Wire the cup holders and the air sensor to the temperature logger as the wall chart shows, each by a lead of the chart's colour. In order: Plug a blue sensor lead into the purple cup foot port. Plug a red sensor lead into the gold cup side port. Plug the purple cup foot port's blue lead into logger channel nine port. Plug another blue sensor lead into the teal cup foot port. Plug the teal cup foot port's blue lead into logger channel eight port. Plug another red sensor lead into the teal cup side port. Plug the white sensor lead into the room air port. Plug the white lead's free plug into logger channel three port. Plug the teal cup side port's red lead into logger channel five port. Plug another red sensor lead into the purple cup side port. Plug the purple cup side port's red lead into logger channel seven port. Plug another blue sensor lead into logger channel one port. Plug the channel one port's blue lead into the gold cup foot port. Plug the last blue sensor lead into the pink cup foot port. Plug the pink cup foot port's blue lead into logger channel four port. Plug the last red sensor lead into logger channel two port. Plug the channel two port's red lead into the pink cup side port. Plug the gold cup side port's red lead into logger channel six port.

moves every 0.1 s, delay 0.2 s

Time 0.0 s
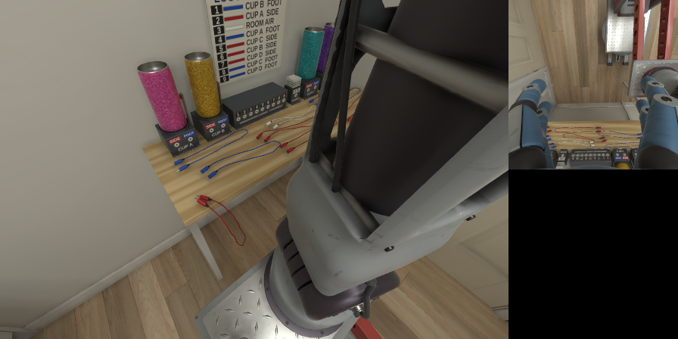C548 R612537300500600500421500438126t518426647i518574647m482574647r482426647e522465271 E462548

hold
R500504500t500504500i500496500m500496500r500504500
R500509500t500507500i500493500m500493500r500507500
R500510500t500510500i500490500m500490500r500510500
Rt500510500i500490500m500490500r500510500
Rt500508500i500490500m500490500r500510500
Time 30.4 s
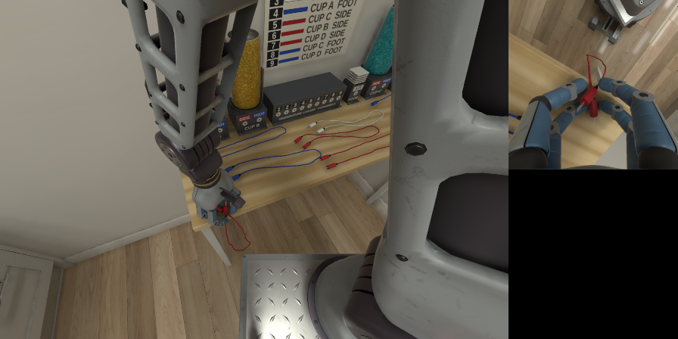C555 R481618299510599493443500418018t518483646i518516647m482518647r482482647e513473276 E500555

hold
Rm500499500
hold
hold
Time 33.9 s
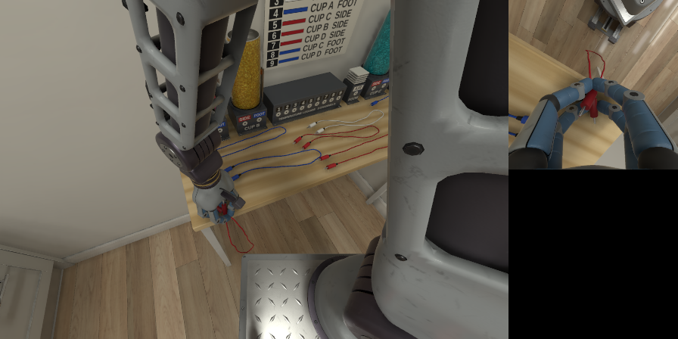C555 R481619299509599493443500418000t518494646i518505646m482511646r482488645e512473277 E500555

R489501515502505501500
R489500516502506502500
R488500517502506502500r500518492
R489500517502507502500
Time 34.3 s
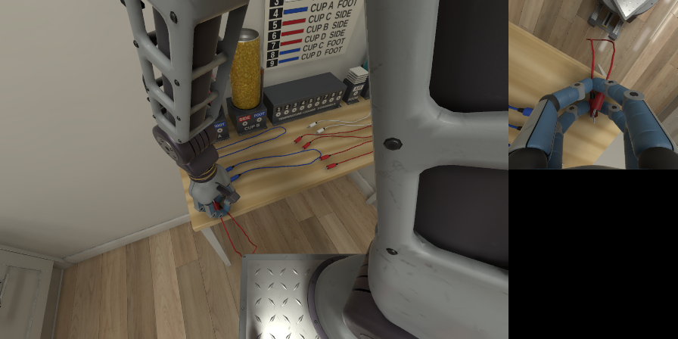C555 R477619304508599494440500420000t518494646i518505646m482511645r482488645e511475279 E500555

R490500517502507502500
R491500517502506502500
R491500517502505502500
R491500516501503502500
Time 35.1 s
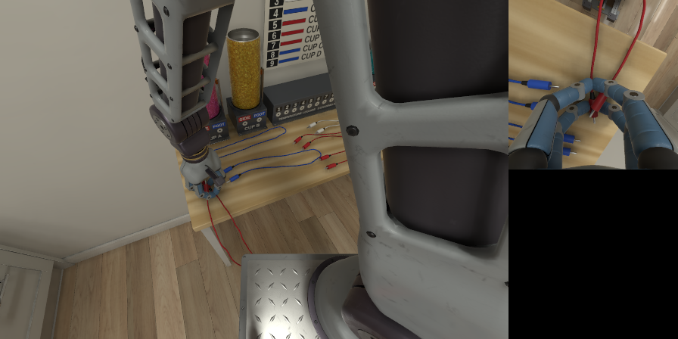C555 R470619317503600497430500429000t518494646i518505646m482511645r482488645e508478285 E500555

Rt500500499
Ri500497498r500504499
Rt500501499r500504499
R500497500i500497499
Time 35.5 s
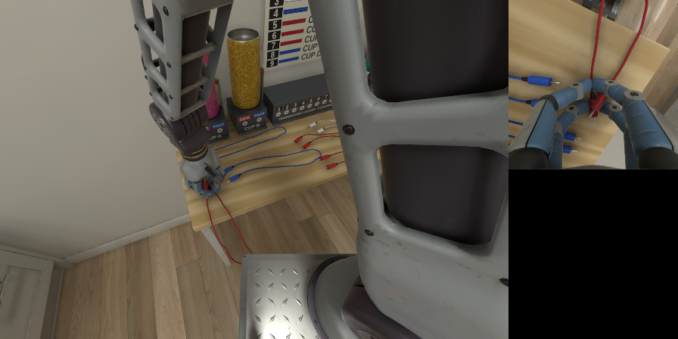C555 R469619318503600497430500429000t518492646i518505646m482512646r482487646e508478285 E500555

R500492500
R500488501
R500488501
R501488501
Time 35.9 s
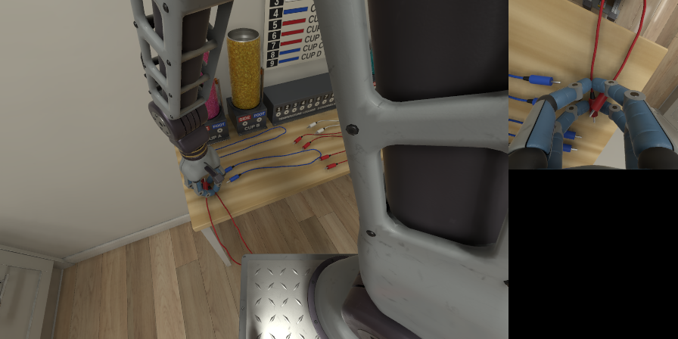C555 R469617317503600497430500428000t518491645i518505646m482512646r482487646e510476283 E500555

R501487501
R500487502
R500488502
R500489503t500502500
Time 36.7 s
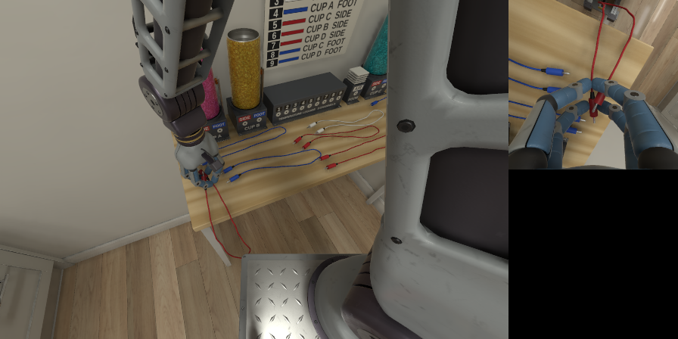C555 R470607319503600497430500429000t518492646i518505646m482512646r482487646e515473280 E500555

hold
hold
hold
hold
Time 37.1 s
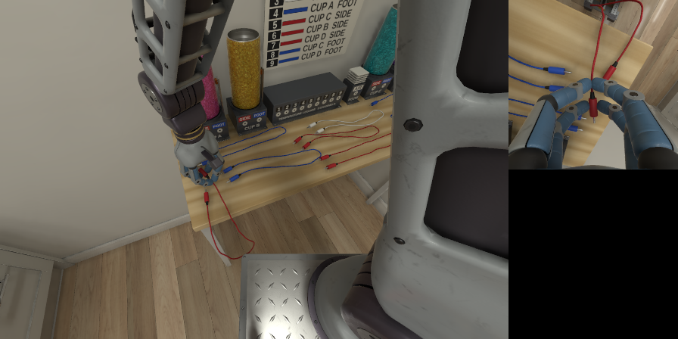C555 R470607319503600497430500428000t518492646i518505646m482512646r482487646e515473280 E500555

hold
hold
hold
hold
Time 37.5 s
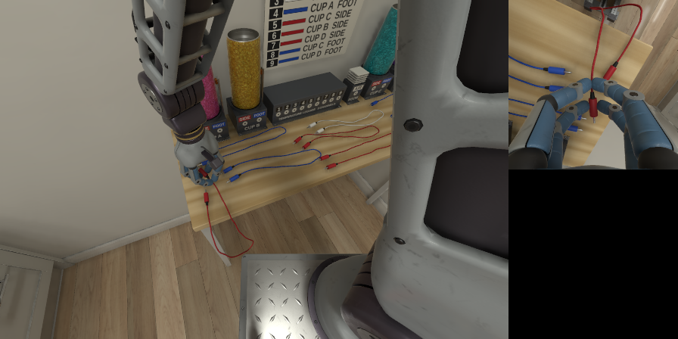C555 R470607319503600497430500428000t518492646i518505646m482512646r482487646e515473280 E500555

hold
hold
hold
hold
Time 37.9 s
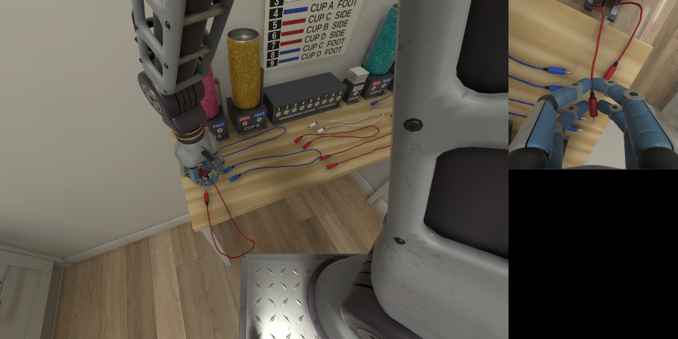C555 R470607319503600497430500428000t518492646i518505646m482512646r482487646e515473280 E500555

Rt500503499
hold
hold
hold
hold
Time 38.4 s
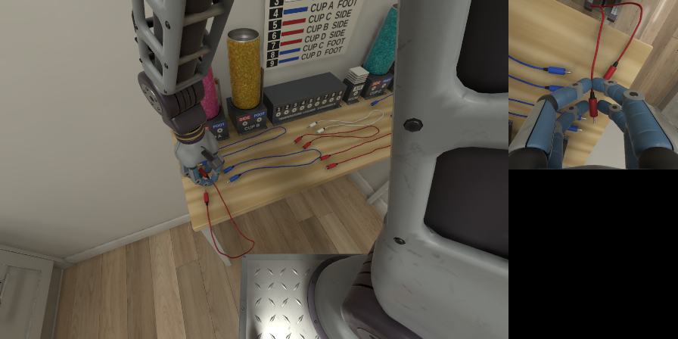C555 R470607319503600497430500428000t518492646i518505646m482512646r482487646e515473280 E500555

Rt500502499
hold
R507497503
R516495506
R529492510501502500500
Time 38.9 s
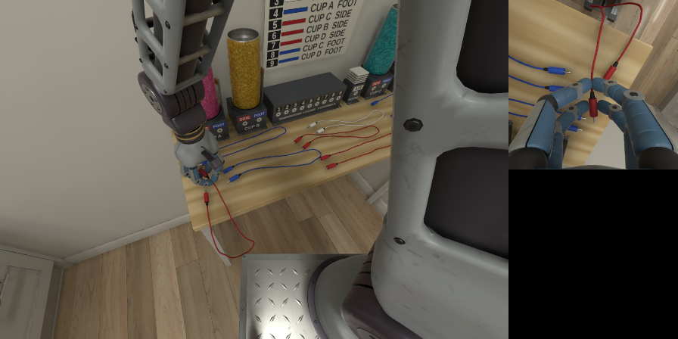C555 R470607319503600497430500428000t518492646i518505646m482512646r482487646e515473280 E500555

R538491513501503499500
R545491516501505499500
R548493519501508498500
R547496523502511498500
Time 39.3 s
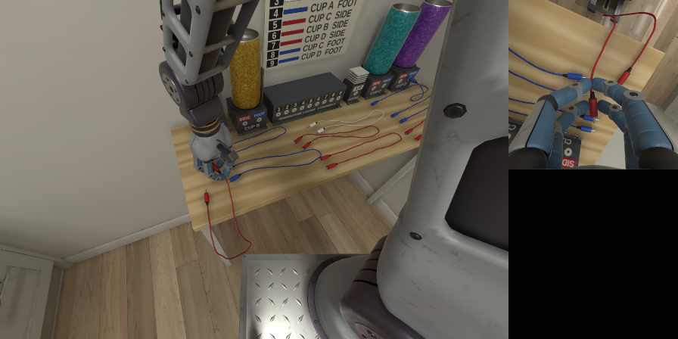C555 R482604324503600498428500430000t518492646i518505646m482512646r482487646e525470278 E500555

R543499529503514497500
R535503536504516497500
R525507542504517497500
R511512547504515498500
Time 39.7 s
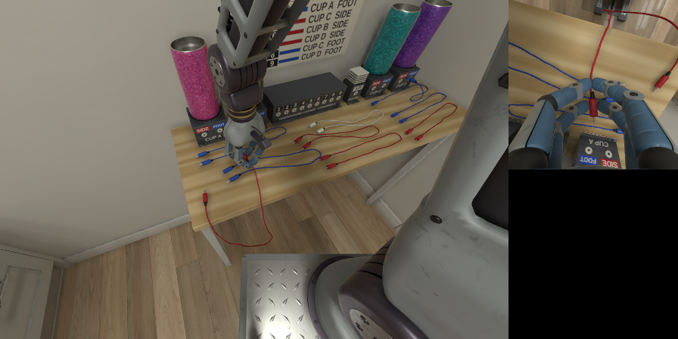C555 R500602334505600500418504443000t518492646i518505646m482512646r482487646e531469281 E500555

R498515549503512498500
R489515544
R485514537501503499500
R487511527
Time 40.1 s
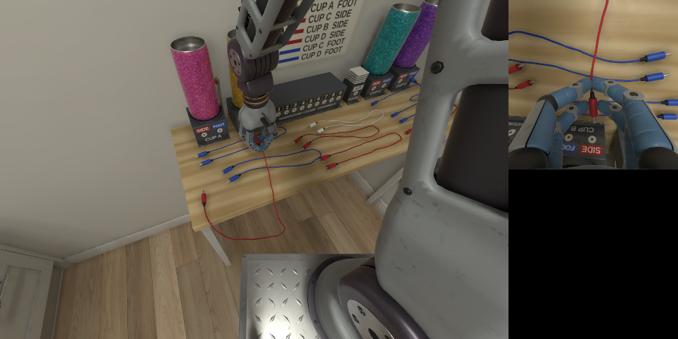C555 R504607353508600502409508460000t518492646i518505646m482512646r482487646e527476296 E500555

R489510520501500500500
R494505511
R497503504
hold
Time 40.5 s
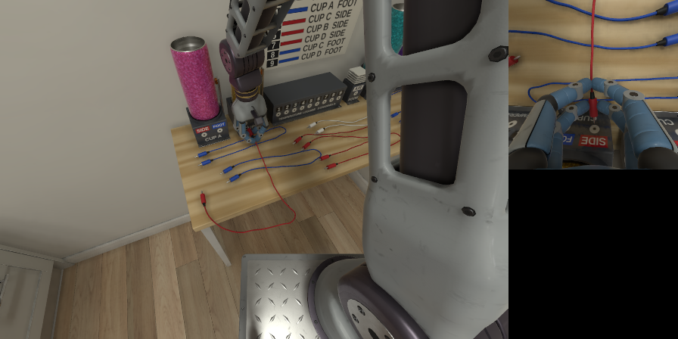C555 R499612363508600503408509461000t518492646i518505646m482512646r482487646e523481303 E500555

R500500500
hold
hold
R498500503498504499500
R497501506495506498500
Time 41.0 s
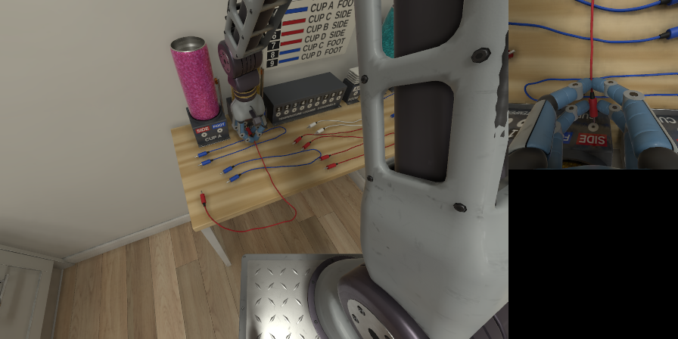C555 R498612364508600503408509461000t518492646i518505646m482512646r482487646e523481303 E500555

R497501507496505498500
R498500507
R497499506
R497499506
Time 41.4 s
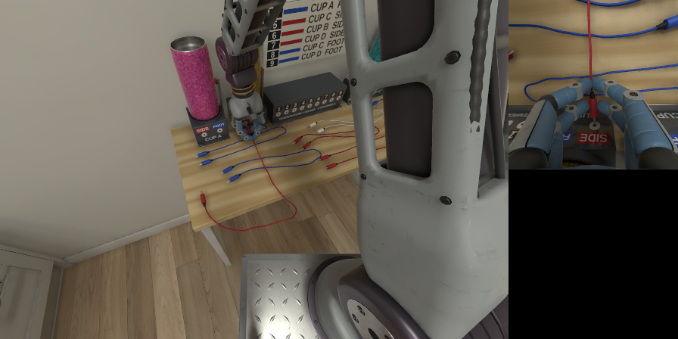C555 R497612366510599499406509467000t518492646i518505646m482512646r482487646e521484306 E500555

R498498505
R498498505
hold
hold
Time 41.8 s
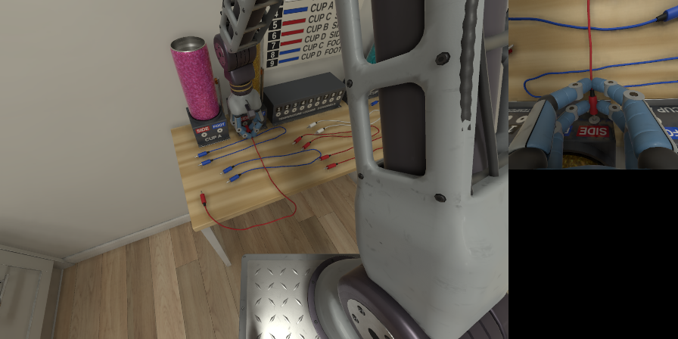C555 R496612368510599499406509466000t518492646i518505646m482511646r482488646e521484307 E500555

hold
hold
hold
hold
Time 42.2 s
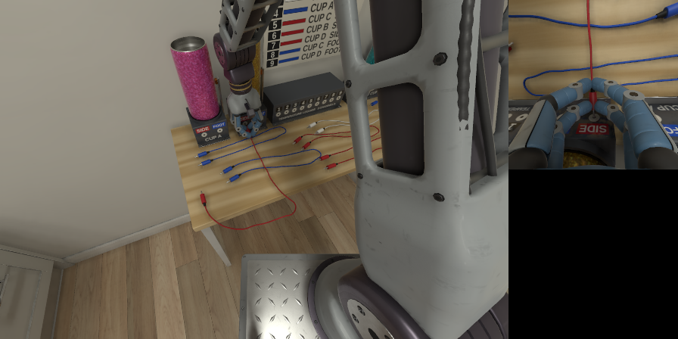C555 R496611368510599499406509466000t518492646i518505646m482509645r482490645e521484307 E500555

hold
R505500495t500499501i500500501m500503502r500498502
R511501490t500502501m500499502r500501502
R517502489500499502500t500503500r500502501
R520503492500498504500t500504499i500499499m500496500r500505500
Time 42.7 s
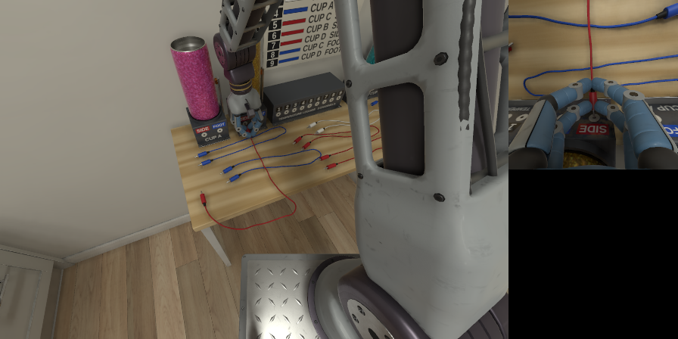C555 R497612367510599498406509466000t518491647i518505647m482510646r482489646e522483306 E500555

R523503495501498504500m500495500r500506500
R523504496501498504500t500505498i500492497m500495498r500505498
R515503498i500492497
Rm500496497r500504497
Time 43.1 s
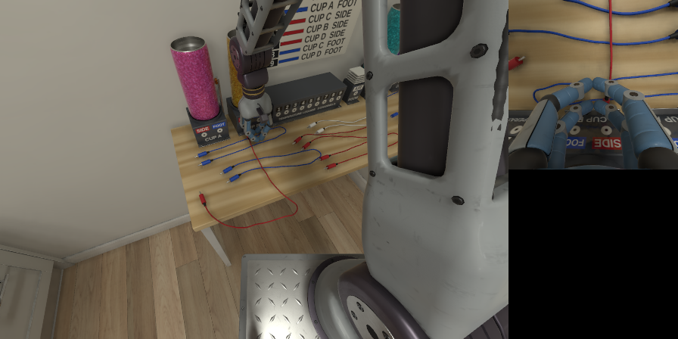C555 R506613364506600500407505465000t518493647i518506647m482507647r482493647e528481304 E500555

R500500500m500496498
R500500500t500504498i500494497
hold
hold
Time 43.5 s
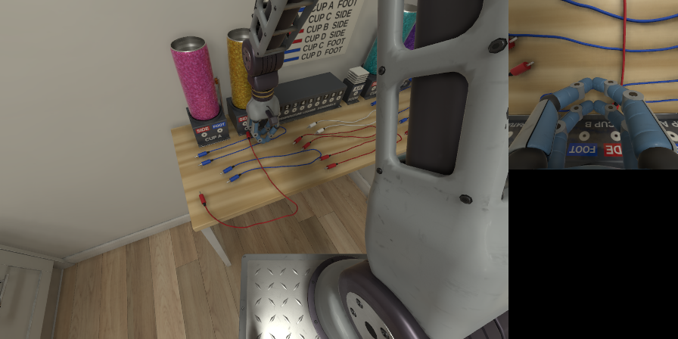C555 R508613364504600500407504464000t518493647i518505647m482506646r482494646e529480304 E500555

hold
Rt500503498i500495497
hold
hold
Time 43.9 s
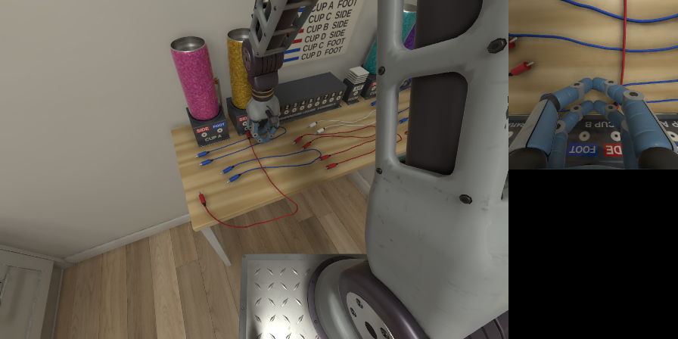C555 R508613364504600500407504464000t518493646i518505647m482506646r482494646e529480304 E500555

Ri500495498r500503499
hold
Rt500503499
hold
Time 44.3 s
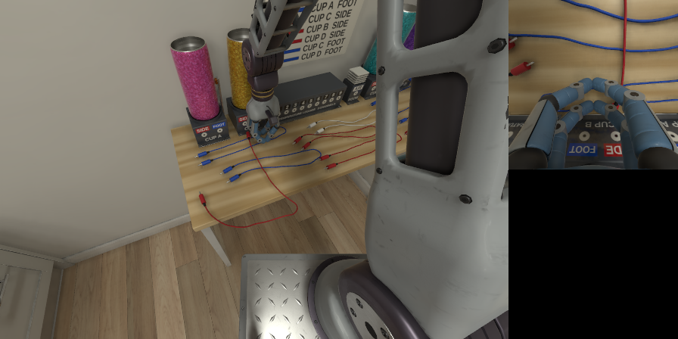C555 R508613364504600500407504464000t518493646i518505646m482506646r482493646e529480304 E500555

Ri500495498m500497499
hold
hold
hold
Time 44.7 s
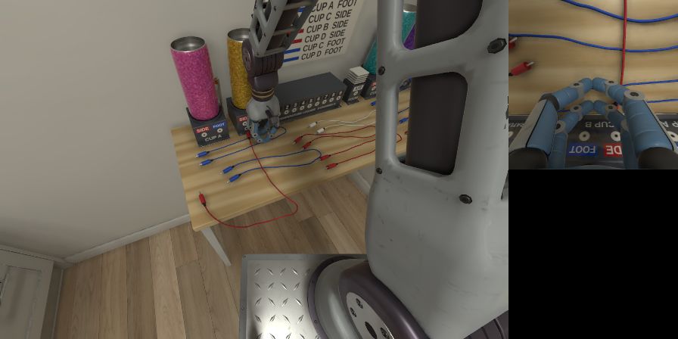C555 R508613364504600500407504464000t518493646i518505647m482506646r482493646e529480304 E500555

Ri500496498
hold
Rt500502498
hold
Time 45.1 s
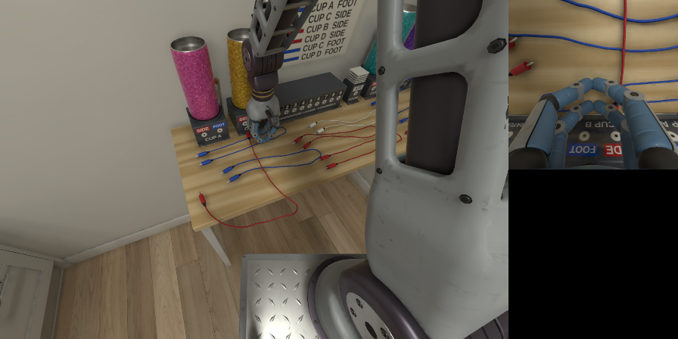C555 R508613364504600500407504464000t518493646i518506647m482506646r482493646e529480304 E500555

Rt500502499
Rm500496498
hold
hold
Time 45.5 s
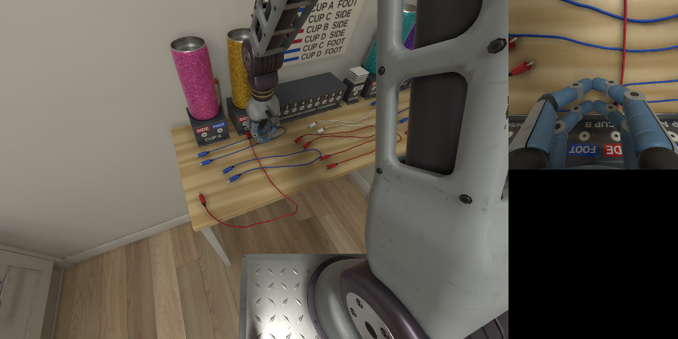C555 R508613364504600500407504464000t518492646i518505646m482506646r482493646e529480304 E500555

hold
hold
hold
hold
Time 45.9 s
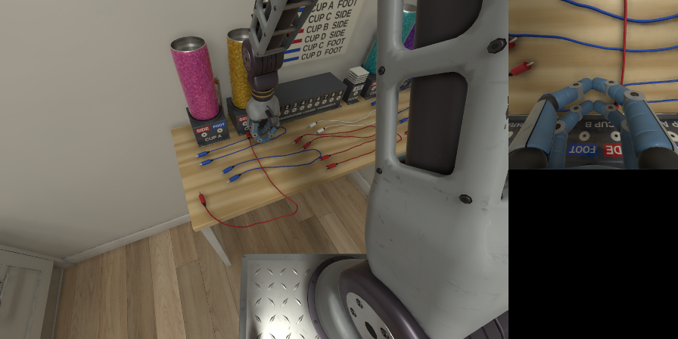C555 R508613364504600500407504464000t518492646i518505646m482506646r482493646e529480304 E500555

hold
hold
hold
hold
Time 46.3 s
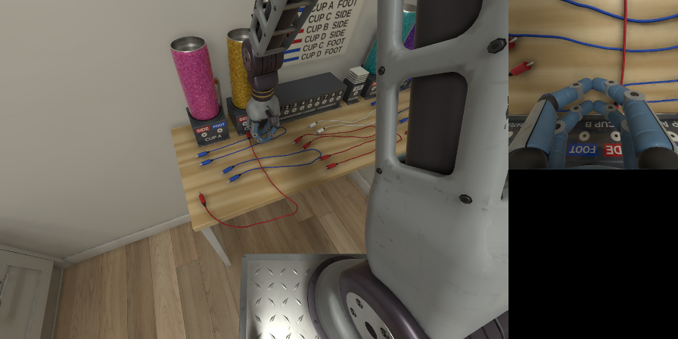C555 R508613364504600500407504464000t518492646i518505646m482506646r482493646e529480304 E500555

hold
Rm500497499
hold
hold
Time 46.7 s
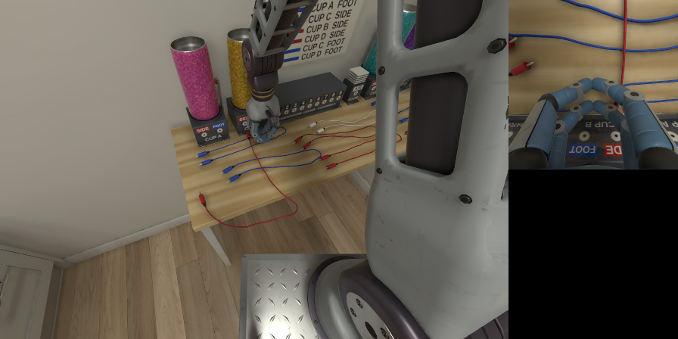C555 R508613364504600500407504464000t518492646i518505646m482506646r482493646e529480304 E500555

hold
hold
R499490500t500501499i500498499m500498499r500502499
R497480501500501501500t500495500i500505500m500503500r500497500
